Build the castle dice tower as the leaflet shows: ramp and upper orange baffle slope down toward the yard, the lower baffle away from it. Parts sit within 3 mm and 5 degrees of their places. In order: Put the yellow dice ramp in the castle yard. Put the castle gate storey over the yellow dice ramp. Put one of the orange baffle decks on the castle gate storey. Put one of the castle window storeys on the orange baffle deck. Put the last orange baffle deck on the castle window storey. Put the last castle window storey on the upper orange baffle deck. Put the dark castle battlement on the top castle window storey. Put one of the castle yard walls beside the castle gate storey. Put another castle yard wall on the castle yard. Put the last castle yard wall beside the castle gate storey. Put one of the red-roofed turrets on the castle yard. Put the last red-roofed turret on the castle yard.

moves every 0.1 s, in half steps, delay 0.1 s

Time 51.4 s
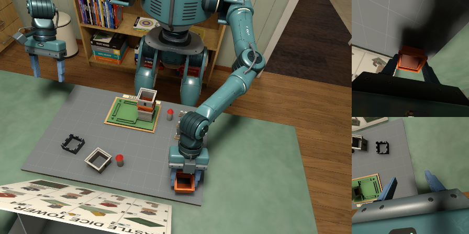C551 R407641398495593463401501516074e378597486 L525669322500594466600501501059e572610400

L489438534500464500500e503482497
L482442549500460500500
L477446560502460499500
L475450567502460499500
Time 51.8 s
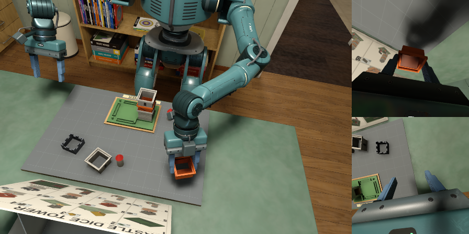C551 R407641398495593463401501516074e378596486 L523655329508594466597501525059e573605399

L472454570500460500500
L471460575500460500500
L472464577502460499500
L470468577502460499500e479478498
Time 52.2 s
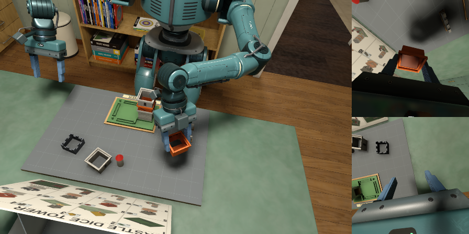C551 R407641398495593463401501516074e378596486 L517645344517594470586501551059e572602398

L468474580502462499500e476464496
L467476582500460500500e477462498
L467478582500460500500e475460499
Re500502500 L466484584502460501500e469458500
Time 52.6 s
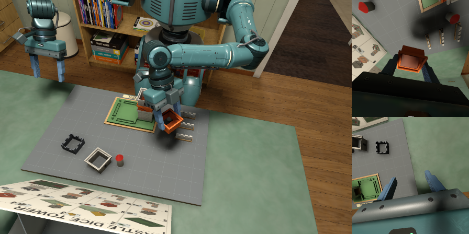C551 R407641398495593463401501516074e378596486 L511639360525594476568500573059e567596398

L467488584502460501500e469460502
L467492584500460500500e468460505
L467496582500460500500e467458507
L468504578502462499500e467462509
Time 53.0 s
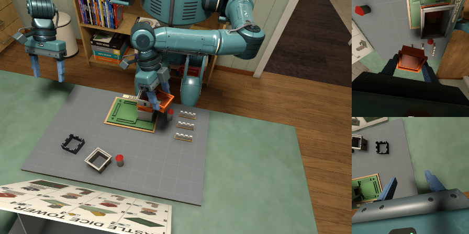C551 R407642398495593463401501516074e378596486 L504636378531594484544500590059e561587398

L471510568502466501500e467466509
L478516554501472502500e476470509
L484516538500480500500e479476508
L491510521500488500500e487482506
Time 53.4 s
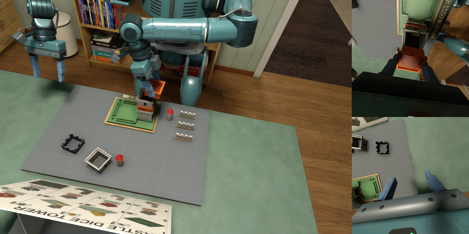C551 R407641398495593463401501516074e378597486 L498638392534594493521500598059e554580400

L496504509e495486504
Le499492502
hold
hold
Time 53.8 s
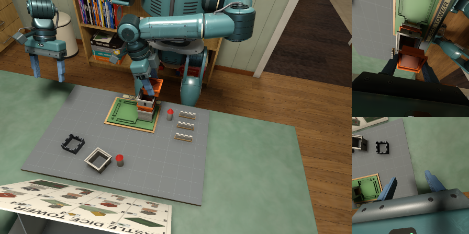C551 R408642398495593463401501516074e378597486 L497640395534594494516500599059e552577401

hold
hold
L492502494
L485506490
L480508489
